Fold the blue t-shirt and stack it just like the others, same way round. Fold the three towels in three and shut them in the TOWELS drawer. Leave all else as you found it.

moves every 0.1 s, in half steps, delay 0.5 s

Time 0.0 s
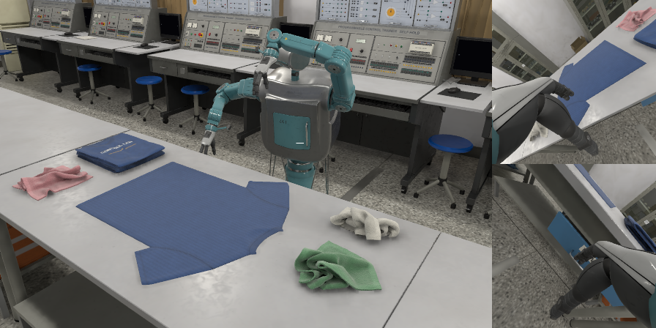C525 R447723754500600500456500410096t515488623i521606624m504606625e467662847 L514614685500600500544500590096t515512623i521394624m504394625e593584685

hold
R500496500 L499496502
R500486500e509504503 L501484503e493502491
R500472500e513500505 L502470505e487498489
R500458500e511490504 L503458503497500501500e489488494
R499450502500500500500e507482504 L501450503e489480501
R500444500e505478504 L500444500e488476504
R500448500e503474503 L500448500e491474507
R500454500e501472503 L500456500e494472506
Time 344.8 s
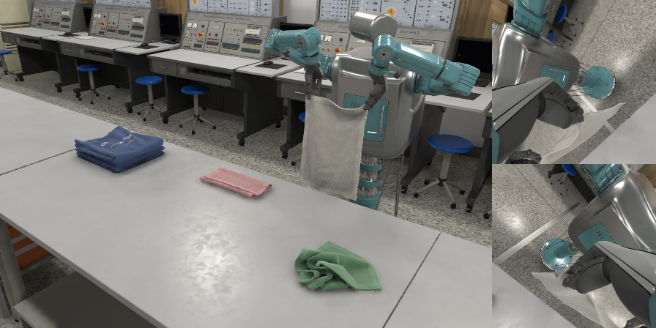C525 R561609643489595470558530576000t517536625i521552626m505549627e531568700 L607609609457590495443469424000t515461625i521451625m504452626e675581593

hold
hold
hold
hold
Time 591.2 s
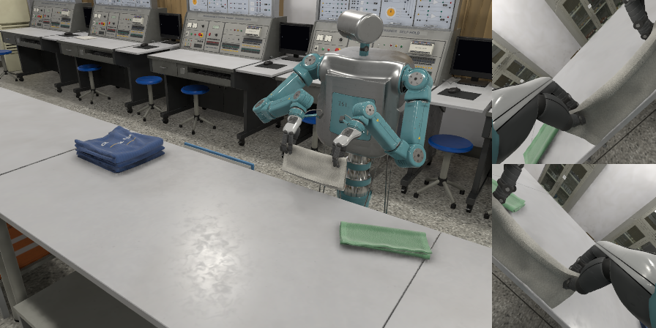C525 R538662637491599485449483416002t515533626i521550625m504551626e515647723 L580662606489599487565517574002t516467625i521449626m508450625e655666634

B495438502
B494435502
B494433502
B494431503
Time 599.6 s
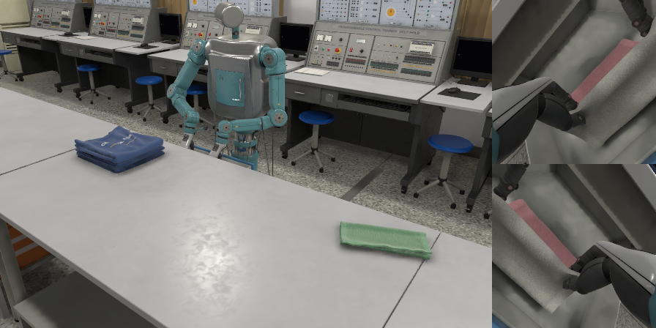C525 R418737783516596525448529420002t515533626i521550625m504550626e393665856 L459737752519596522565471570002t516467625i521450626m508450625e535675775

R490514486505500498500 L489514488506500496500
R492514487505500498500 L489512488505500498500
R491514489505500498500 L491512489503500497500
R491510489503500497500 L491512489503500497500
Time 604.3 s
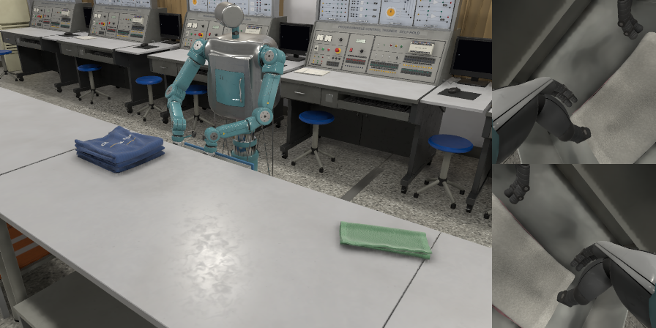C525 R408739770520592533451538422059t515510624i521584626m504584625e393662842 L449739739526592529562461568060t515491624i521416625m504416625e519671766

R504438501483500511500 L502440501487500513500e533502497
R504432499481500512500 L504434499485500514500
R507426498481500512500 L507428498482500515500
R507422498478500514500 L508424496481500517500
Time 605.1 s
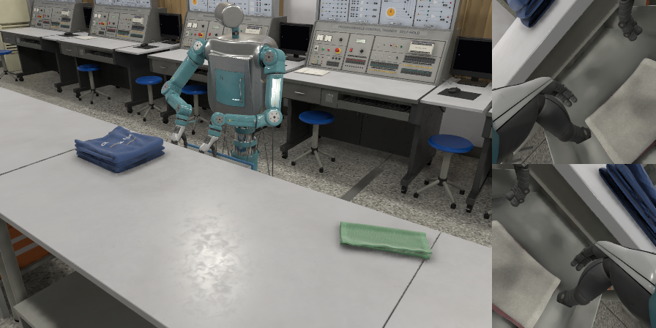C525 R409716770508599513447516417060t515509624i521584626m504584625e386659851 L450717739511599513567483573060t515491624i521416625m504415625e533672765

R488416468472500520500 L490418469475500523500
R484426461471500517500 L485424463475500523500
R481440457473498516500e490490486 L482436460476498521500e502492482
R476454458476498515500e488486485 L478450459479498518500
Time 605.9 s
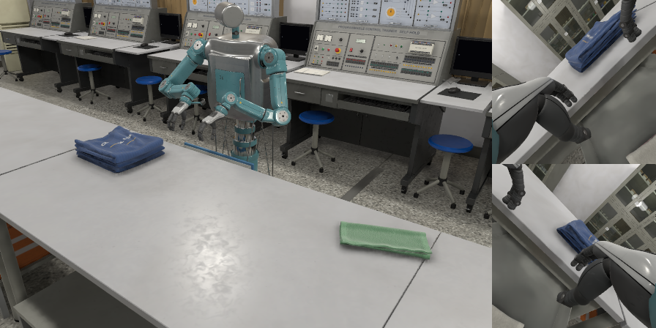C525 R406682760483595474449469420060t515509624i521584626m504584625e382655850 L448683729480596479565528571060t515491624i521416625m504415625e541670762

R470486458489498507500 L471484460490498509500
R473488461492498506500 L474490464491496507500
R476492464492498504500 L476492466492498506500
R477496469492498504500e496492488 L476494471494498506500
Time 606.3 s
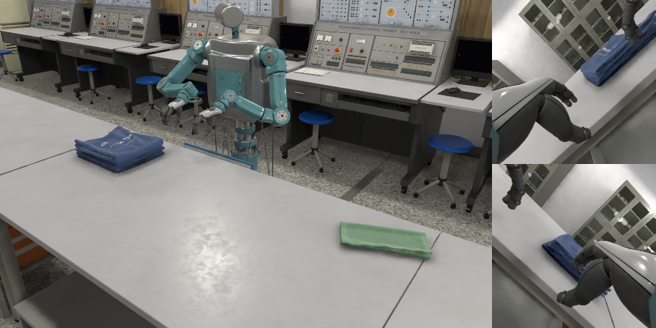C525 R399674749476589461454454424060t515509624i521584626m504584625e381653847 L441674719470589466559545567060t515491624i521416625m504415625e538669759

R478496471492498504500e496492488 L478496473494498506500
R479498474494498504500e499494489 L479498476494498504500
R485498476495498502500e501496490 L483498477494500504500
R490498486 L490498486497500503500
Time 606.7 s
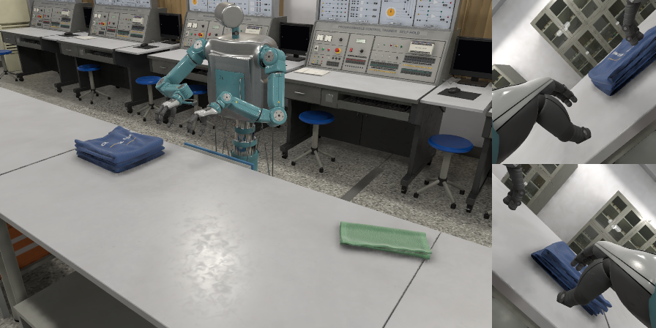C525 R394671742473585455457448426060t515509624i521584626m504584625e380652845 L436672712467586461556551565060t515491624i521416625m504415625e533669758

hold
L500500500
R500500500
hold
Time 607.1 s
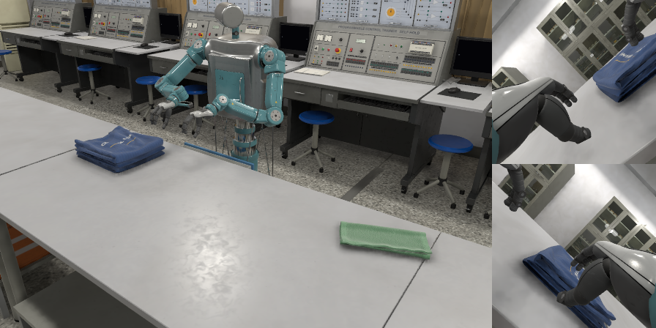C525 R389671736471582451459443428060t515509624i521584626m504584625e380650842 L431671706464583457553556564060t515491624i521416625m504415625e529668757

B500502500
B500506500
B501511500
B501515500
B501519500
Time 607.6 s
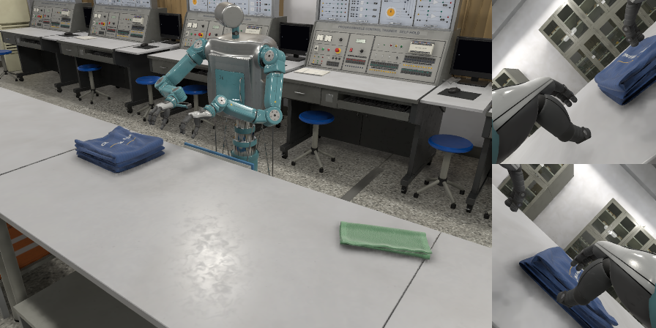C525 R389671734472582450460443429060t515509624i521584626m504584625e380650842 L430671705463582456552557563060t515491624i521416625m504415625e529668756

B502524500
B502528499
B502531499
B502535500
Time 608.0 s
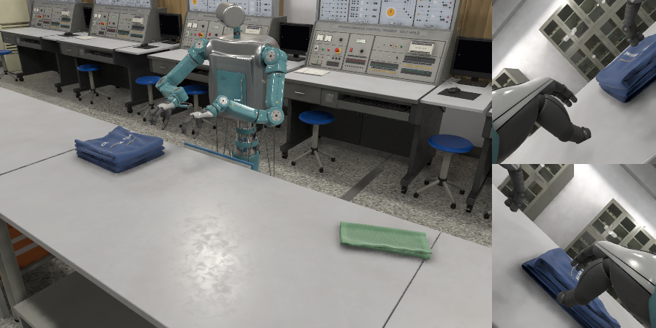C525 R393671731472582450460443429060t515509624i521584626m504584625e383650839 L434671701463582456552557563060t515491624i521416625m504415625e532668754

B503539500
B503542499
B503546499
B503549500
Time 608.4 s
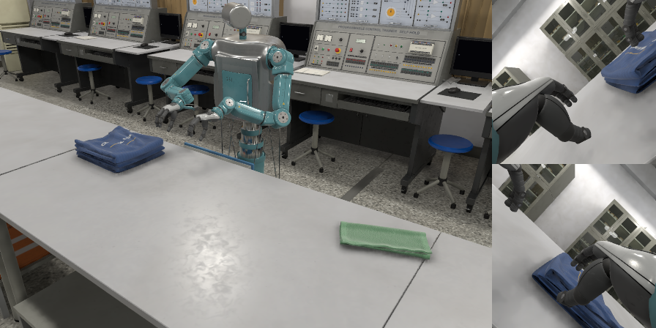C525 R401671724471582450459443429060t515509624i521584626m504584625e393650832 L443671695463582456552557563060t515491624i521416625m504415625e542668746

B503552500
B504555499
B504558499
B504561499
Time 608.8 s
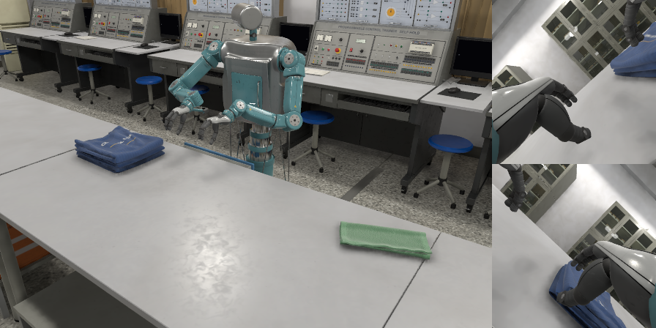C525 R418671711471582450459443429060t515509624i521584626m504584625e407650820 L459671681463582456553557563060t515491624i521416625m504415625e556668734

B504563499
B504565499
B504567500
B504568500
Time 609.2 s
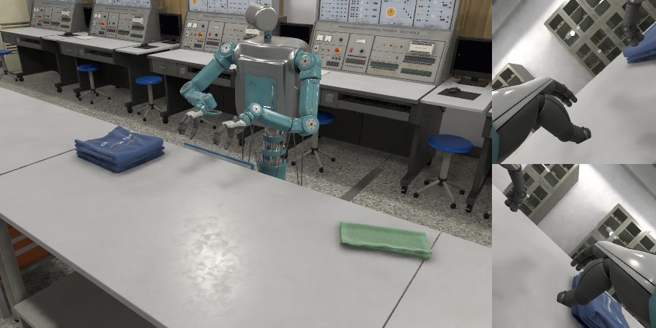C525 R434671697471582450459443429060t515509624i521584626m504584625e426650805 L476671668463582456553557563060t515491624i521416625m504415625e575668719

B505569499
B505571499
B505572499
B505573499
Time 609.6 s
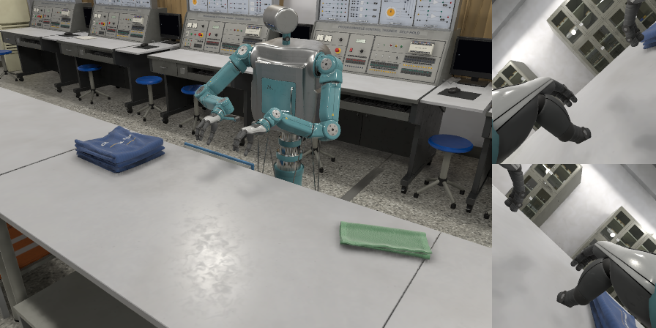C525 R457671679471582450459443429060t515509624i521584626m504584625e449650787 L498671649463582456553557563060t515491624i521416625m504415625e598668700

B505573499
B505573499
B504573499
B504572499
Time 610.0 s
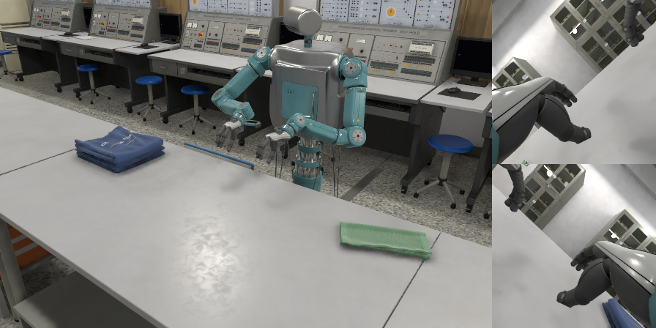C525 R485671656471582450459443429060t515509624i521584626m504584625e474650767 L526671627463582457553557563060t515491624i521416625m504415625e622668680

B505572499
B505571499
B505570500
B504569500
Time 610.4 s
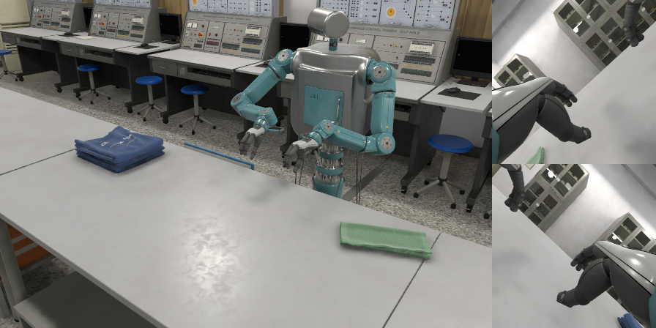C525 R507671638471582451459443429060t515509624i521584626m504584625e499650746 L548671609463582457553557562060t515491624i521416625m504415625e647668659

B504567499
B504565499
B504563499
B504561499
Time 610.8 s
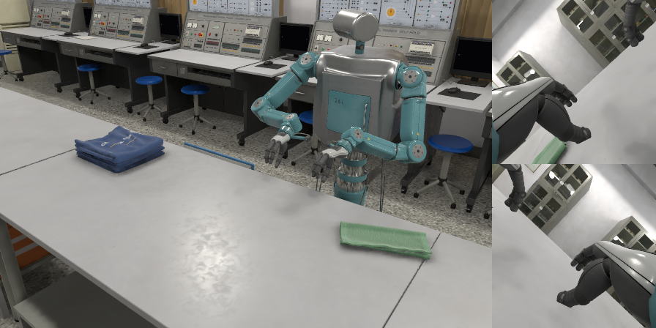C525 R531671618471582451459443429060t515509624i521584626m504584625e524650726 L572671588462582457553557562060t515491624i521416625m504415625e672668638

B504558499
B504555500
B504552500
B503549499
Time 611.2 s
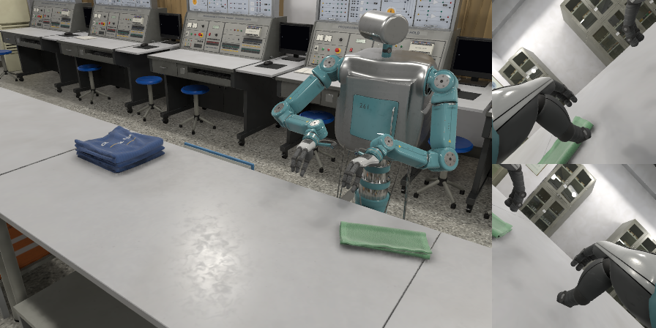C525 R554671600471582451458443430060t515509624i521584626m504584625e547650708 L595671570462582457553557562060t515491624i521416625m504415625e695668620

B503546499
B503543500
B503540500
B502536499
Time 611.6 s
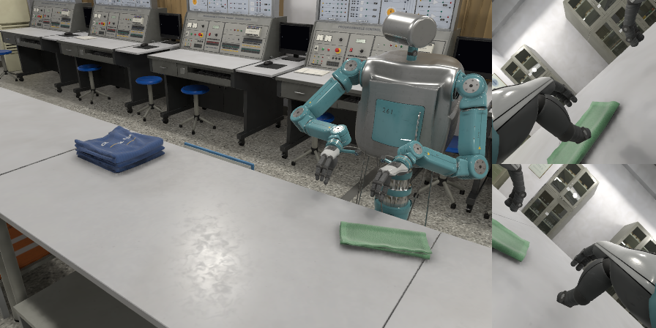C525 R575671582471582451458443430060t515509624i521584626m504584625e566650692 L616671552462582457554557562060t515491624i521416625m504415625e714668603

B502531499
B502527500
B501524500
B501520500
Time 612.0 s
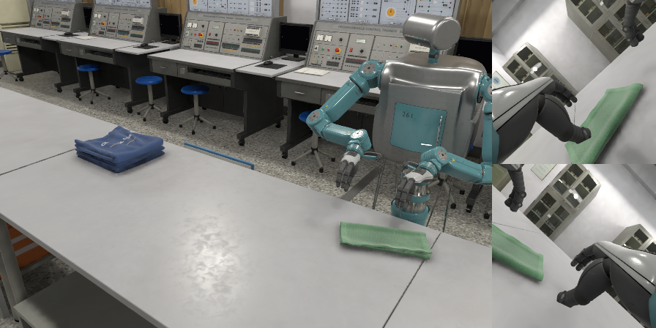C525 R589671570470582451458443430060t515509624i521584626m504584625e581650679 L630671540462582457554557562060t515491624i521416625m504415625e729668591

B501515500
B501511500
B501507500
hold
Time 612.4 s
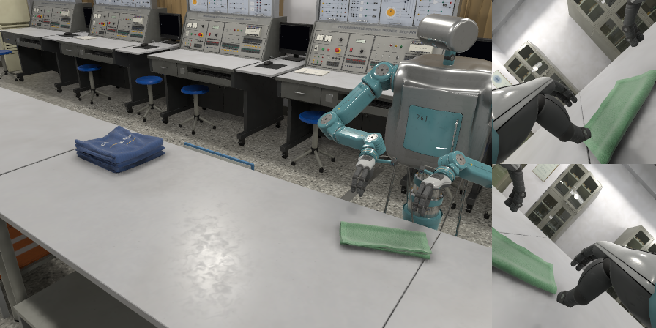C525 R598671563470582451458443430060t515509624i521584626m504584625e591650671 L639671532462582457554557562060t515491624i521416625m504415625e738668583

hold
hold
R494500492 L495500496
R489500483500498500500 L492500493500498500500
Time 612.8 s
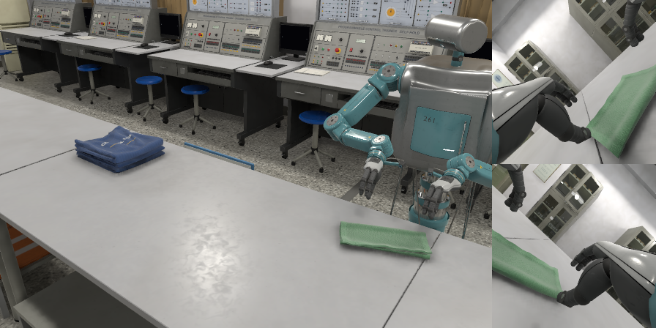C525 R602671560470582451458443430060t515509624i521584626m504584625e595650668 L643671529462582457554557562060t515491624i521416625m504415625e742668579

R484500478500496500500 L487502489500496500500
R483502475 L485502488500496500500
R480502472500496500500 L484502486500496500500
R477502469500496500500 L482504485500494500500
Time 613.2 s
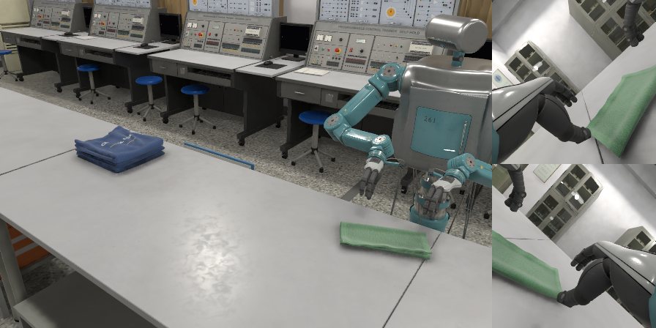C525 R601671559470582451458443430060t515509624i521584626m504584625e595650668 L642671529462582457554557562060t515491624i521416625m504415625e742668579

R474504466500494500500 L480506485500494500500
R473506461500494500500 L478508484500494500500e476490490
R472506459498494499500 L478512484500492500500e479484480
R472510459498492499500 L479514482500490500500e480482478
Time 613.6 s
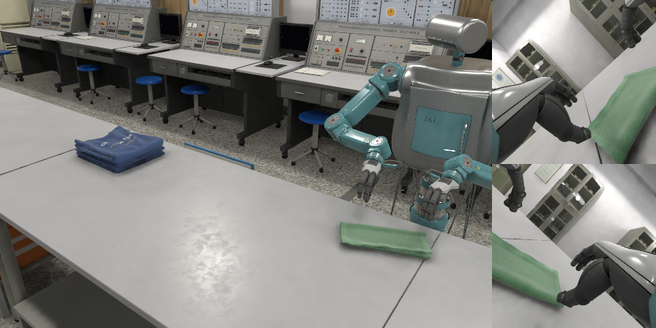C525 R597671554472582450460443429060t515509624i521584626m504584625e595649665 L639671527463582456552557563060t515491624i521416625m504415625e738667579

R472512459500492500500 L481516483500492500500e479484482
R475516462500492500500 L482518485500492500500e477490492
R478518467500492500500 L486520487500492500500e478496503
R481518470500492500500 L489518490498492499500e478498507
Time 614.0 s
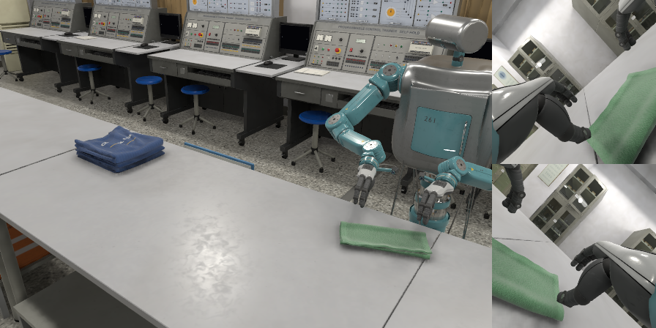C525 R591672545474582449463442427060t515509624i521584626m504584625e595646660 L634674523466582454548557567060t515491624i521416625m504415625e733665577

R483516475500494500500 L493518491498492499500
R486516478500494500500 L496520494500494500500
R489520483500494500500 L497520497
R492522487500494500500 L499520497500498500500
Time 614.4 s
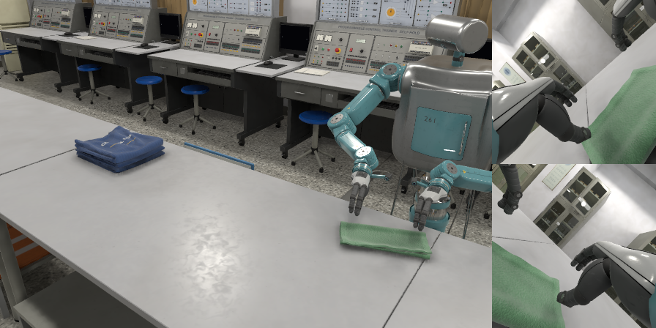C525 R586676537477582447468443425060t515509624i521584626m504584625e596644654 L631677519469582452544557569060t515491624i521416625m504415625e728663575

R495522490 L499518497500496500500
R497522490500498500500 L499516497
R498522495500498500500 L498514499
R499518496500498500500 L500510500500498500500
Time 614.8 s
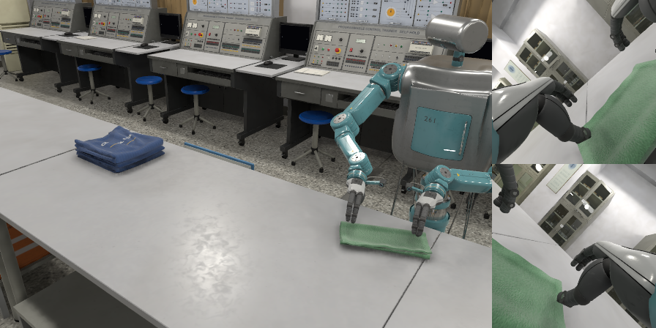C525 R583679533480582447471443423060t515509624i521584626m504584625e599643649 L630681518471582450542557571060t515491624i521416625m504415625e725663577

R499512497500498500500 L500506500
R500504500
hold
hold
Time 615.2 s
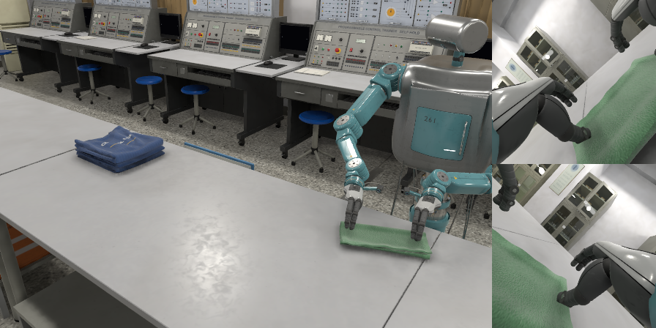C525 R583684531481582446473443423060t515509624i521584626m504584625e601644647 L629684518472582450540557571060t515491624i521416625m504415625e724663578

hold
Lt501500500
R501500498
hold
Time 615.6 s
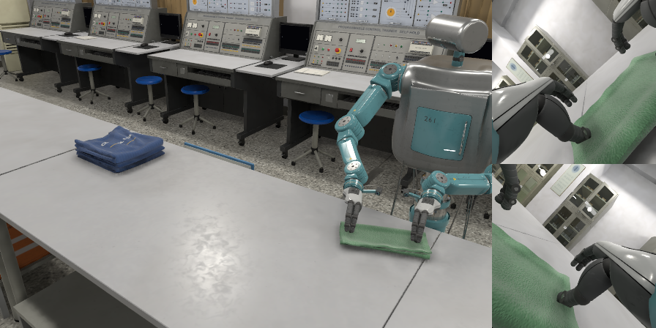C525 R582685531482582446473443422060t515509624i521584626m504584625e602644646 L629685518472582450540557572060t515491624i521416625m504415625e724664579

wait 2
Rt501500500
R500502500 L500502500
R500504500 L500504500
L500506500
R501504498 L500506500
L500506500
R500504500 Lt500501501
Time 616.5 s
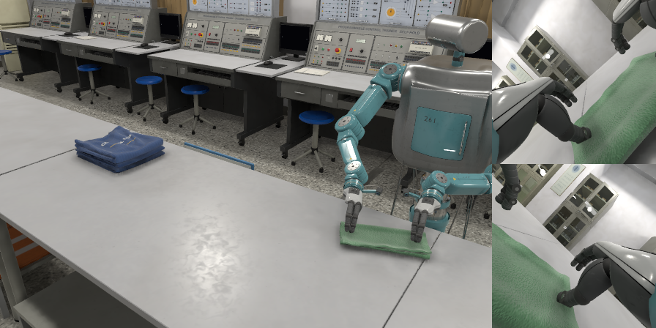C525 R582685530481582446473443422060t515509624i521584626m504584625e602644646 L629685518472582450540557572060t515491624i521416625m504415625e724664579

L500506500
Rt500499500
R498502499
R500504500
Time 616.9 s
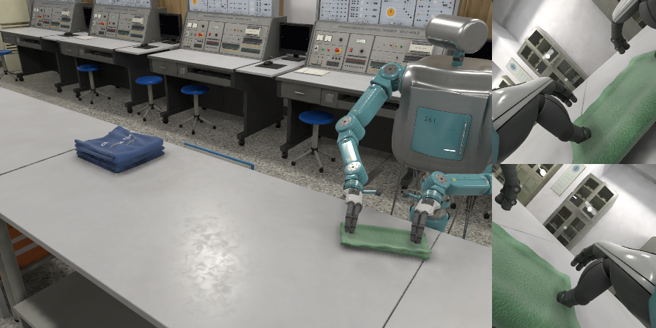C525 R583686530482582446473443422059t515510624i521584626m504584625e603644645 L629686518472582450540557572060t515490624i521416625m504415625e724664579

R501504503 L502504501500502500500
R504502508500502500500t500498500 L504504501t500502499
R505502510 L505504504t500503499
R507502511500502500500t500497500 L507504504500502500500t500504499
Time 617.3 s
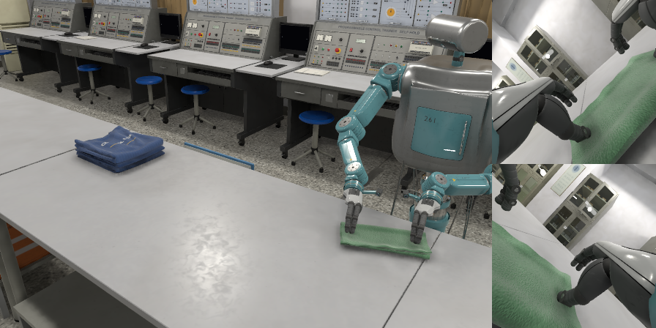C525 R583686530482582446473443422059t515510624i521584626m504584625e603644646 L629687518472582450540557572059t515490625i521416625m504415625e724664579

R508504513500502500500 L506504506t500505500
R509504516500504500500t500496500 L508506507500502500500t500505500
R511504518 L509504510500504500500
R514504522500504500500 L511504512500504500500t500506500
